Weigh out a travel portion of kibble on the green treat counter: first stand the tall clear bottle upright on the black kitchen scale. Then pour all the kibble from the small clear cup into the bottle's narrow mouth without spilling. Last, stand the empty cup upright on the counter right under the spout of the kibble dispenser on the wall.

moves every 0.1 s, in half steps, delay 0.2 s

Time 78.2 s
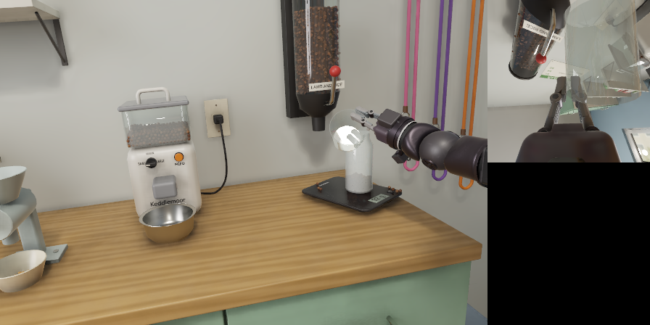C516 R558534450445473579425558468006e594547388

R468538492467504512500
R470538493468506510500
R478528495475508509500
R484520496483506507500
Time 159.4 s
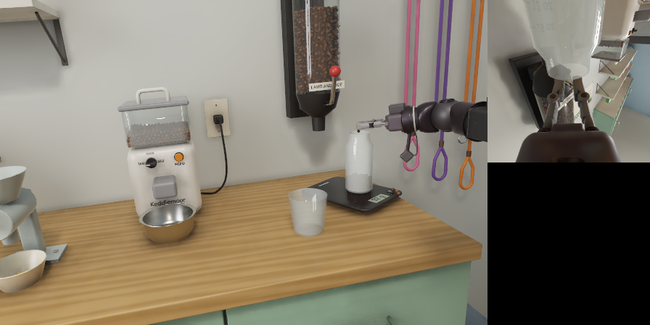C516 R571545480412512547453500412016e617539432

hold
hold
hold
hold
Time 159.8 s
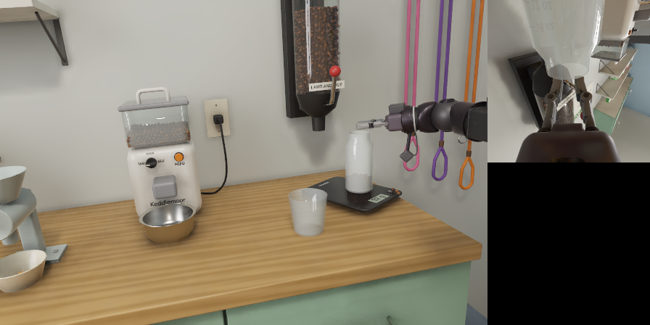C516 R571545480412512547453500412017e617539432

hold
R513498493502500501500
R529498484
R547510475498498495500
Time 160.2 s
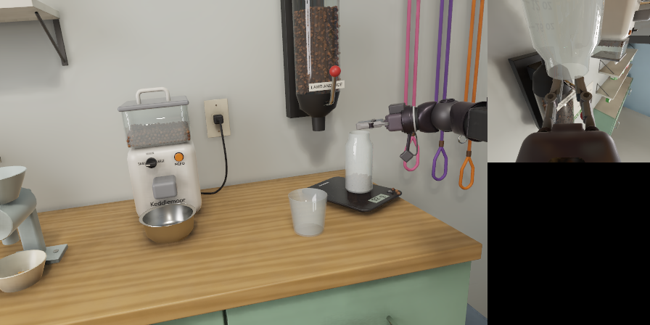C516 R571545480412512547453500412017e617539432

R556528471494498486500
R549546476488498476500
R532556483484500471500
R521560491483504468500
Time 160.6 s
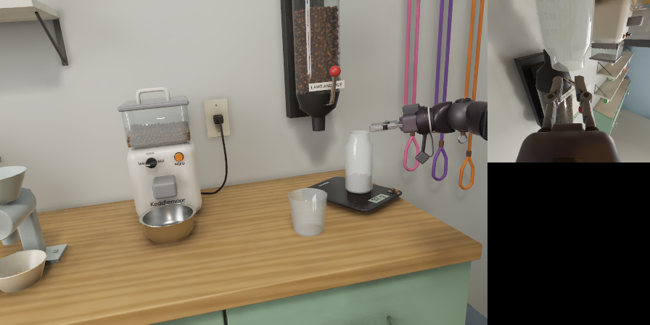C516 R581549475413520545454501411017e626539427

R518560491483508468500
R515552492481516472500
R513546493482524475500
R510536494485528481500
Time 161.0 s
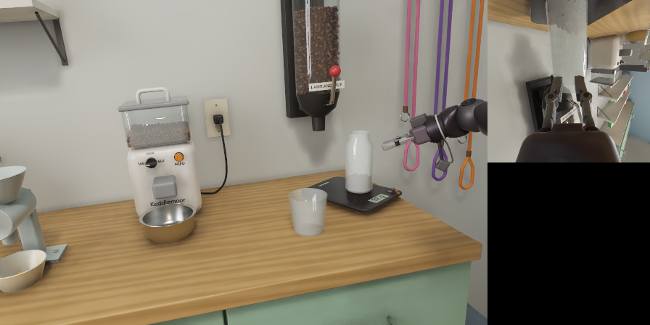C516 R585559473420541544452500413017e626539426

R508530493488532485500
R508524493489534487500
R505520491489534487500
R505516491489536490500
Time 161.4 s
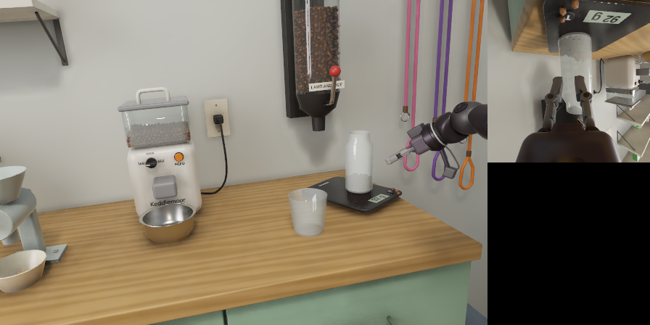C516 R588568471437558553435498424017e621540420

R505514491490536493500
R504514488492536494500
R505514487492536494500
R504514484491538495500
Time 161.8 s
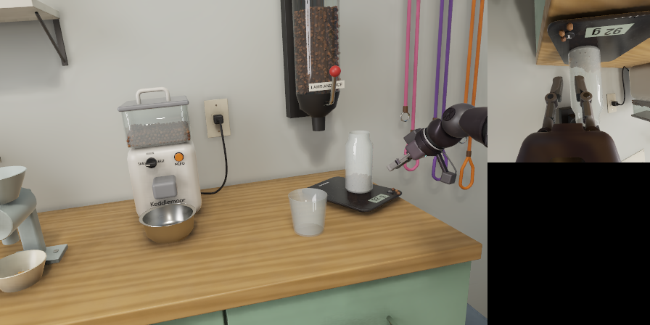C516 R589572469459567562416499446017e612539413

R504514484488538496500
R504516484487536495500
R504518484485532494500
R501524489480524494500
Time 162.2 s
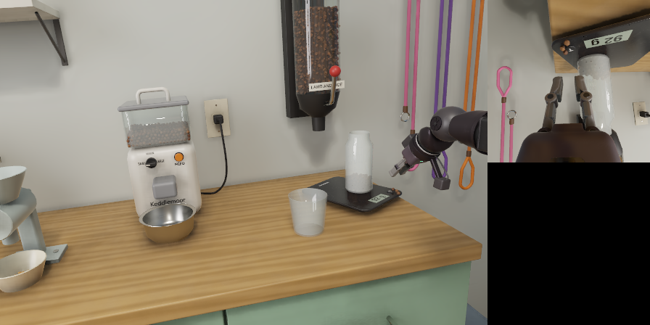C516 R589574466477572566405499468017e606539409

R500526496476516494500
R499526502475508496500
R499522506475500496500
R501518507477498497500
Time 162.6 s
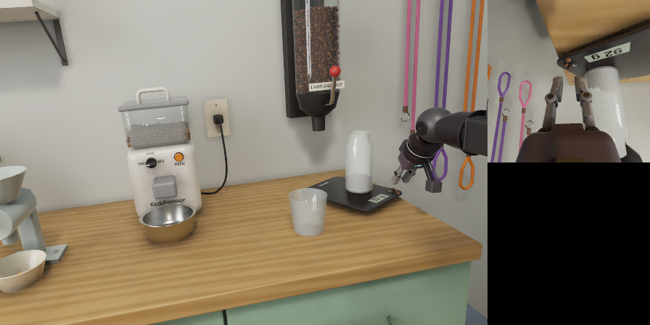C516 R590579464492581558401500486017e600539411

R501514507481498497500
R500512504483498498500
R498512504485500499500
R498510504488500498500
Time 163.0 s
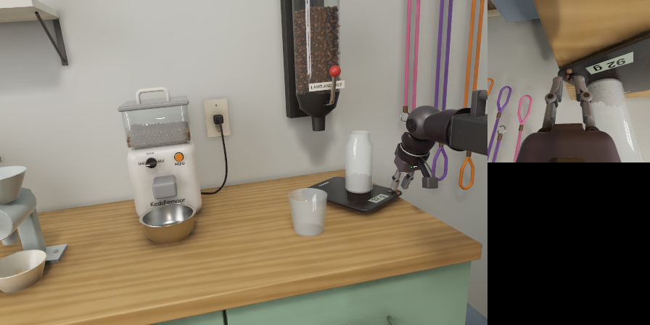C516 R590583465494590544401500486017e599539419

R499506502489500499500
R500504500
R502502501496500500500
hold
